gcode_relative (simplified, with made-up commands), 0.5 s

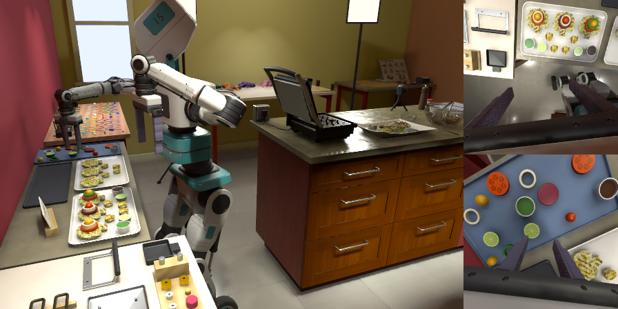R 427 -449 69, -4 -2 -100, -65 76 1, 57. L 330 340 277, 0 0 -100, 0 -100 0, 128. Base. Camera 749 1414 648, -54 -77 -34, -82 57 0

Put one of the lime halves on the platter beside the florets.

T1 G91 G1 X3.6 Y-27.0 Z-10.3 A1.4 B-2.0 C9.5 S57.3
